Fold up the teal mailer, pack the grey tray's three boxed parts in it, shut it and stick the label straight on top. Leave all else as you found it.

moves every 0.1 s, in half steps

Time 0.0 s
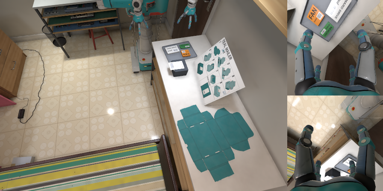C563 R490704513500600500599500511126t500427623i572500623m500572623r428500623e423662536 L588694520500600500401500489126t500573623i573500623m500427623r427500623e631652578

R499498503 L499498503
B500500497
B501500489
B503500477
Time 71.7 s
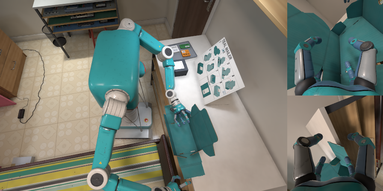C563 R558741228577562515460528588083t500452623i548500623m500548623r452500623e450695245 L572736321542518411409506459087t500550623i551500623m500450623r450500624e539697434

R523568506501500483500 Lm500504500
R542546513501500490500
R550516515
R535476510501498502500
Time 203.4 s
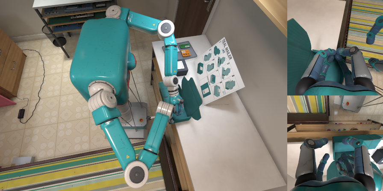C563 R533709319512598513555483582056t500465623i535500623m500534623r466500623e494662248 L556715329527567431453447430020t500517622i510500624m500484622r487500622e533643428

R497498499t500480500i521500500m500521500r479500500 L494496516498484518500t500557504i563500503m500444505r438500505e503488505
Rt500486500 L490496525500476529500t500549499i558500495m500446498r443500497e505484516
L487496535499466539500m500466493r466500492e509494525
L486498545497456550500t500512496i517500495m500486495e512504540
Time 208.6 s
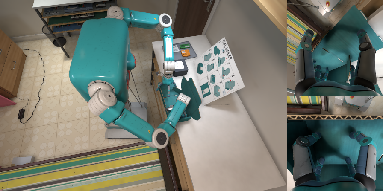C563 R561749342501600500555499583092t500447623i553500623m500552623r448500623e518684285 L545740388504597476486524596126t500573623i572500623m500428623r427500623e534660467

hold
Rm500502500
hold
Rr498500501
Rm500502500
L503500501
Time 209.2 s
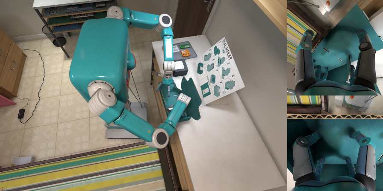C563 R561749342500600500555500583093t500447623i553500623m500553623r448500623e518683285 L544740388504597476486524596126t500573623i572500623m500428623r427500623e534660467

L504500499
Rm500501499 Lr501500500
L502500499
Ri500500501r498500500
Ri499500500m500499500 Lt500498500i499500500m500501500
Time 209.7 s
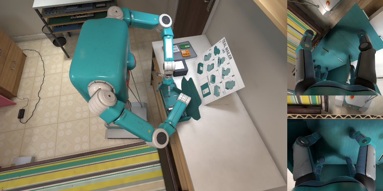C563 R561749342500600500555500583094t500447623i553500623m500554623r447500623e518683285 L545741388504597476486524596126t500573623i572500623m500428623r428500623e534660467

L502498499t500489500i490500500m500510500
L506498498t500488500i489500500m500512500r499500500
Ri500500501r498500501 L509498499t500489500i490500499m500511499r499500500
L508498497498498501500t500493500i490500499m500510499r501500500
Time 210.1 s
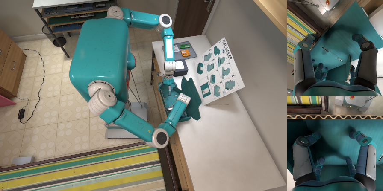C563 R561749342500600500555500583093t500447623i553500623m500554623r447500623e518684285 L546741388504597476486524596104t500559623i560500623m500441623r426500623e534660466

L508498497t500494500i490500500m500511500r501500501
Rr497500501 L509500499501498502500i488500500m500512500r501500500
L509500499t500496500i502500500m500512500
L509498499500498500500t500495500m500505500
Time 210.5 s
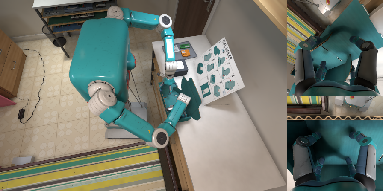C563 R561749342501600500555500583093t500447623i553500623m500553623r447500623e518684285 L547741388503597476484524596087t500554623i553500623m500453623r427500623e534661466

L509498499t500495500i505500500m500505500
L509498499t500494500
L508500497500498500500t500494500
L509500496t500495500i499500500
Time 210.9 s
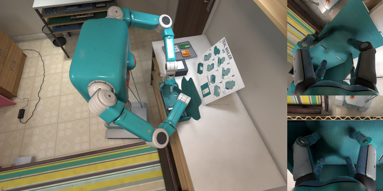C563 R561749342501600500555500583093t500447623i553500623m500553623r447500623e518683285 L549741387504597476483524595075t500546623i560500623m500458623r427500623e534661466

L509498499i499500500
L509498499500498500500t500498500
L509498499t500498500
L508498497t500498500
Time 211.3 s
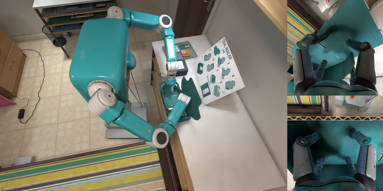C563 R561749342501600500555500583093t500447623i553500623m500553623r447500623e518683285 L550741387504597476482524595072t500543623i561500623m500458623r427500623e534661465

L508498497500498500500t500504500i489500501m500509499r510500503
Ri500500502 L509500496t500492499i470500500m500526493r531500506
L509500485t500477494i451500492m500540483r552500501
L509500466t500471490i449500484m500539477r558500492
